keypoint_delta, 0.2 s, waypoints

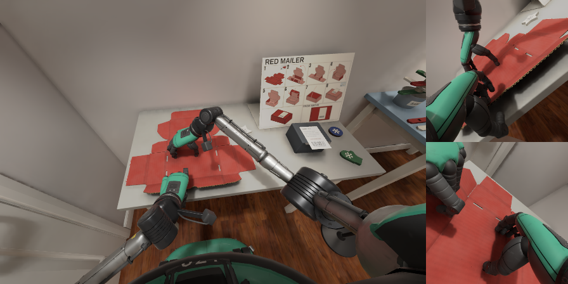R -104 518 346, 0 100 2, -100 0 -6, 68, tips 15 5 125, 21 88 125, 4 89 125, -12 89 122, -28 91 109. L -88 515 201, 0 98 21, -1 21 -98, 28, tips 16 -17 106, 16 -77 108, 6 -44 74, -10 -40 66, -21 -39 60. Base. Head -8 46. Camera 536, 1 78 62, 100 -1 0

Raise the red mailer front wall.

R500493509506501495497501496t504503500i500504500m500504501r500502500l500502500 L499514505500499507500500498t500500500i500499499m500500500r500501500l500499500 B500500500
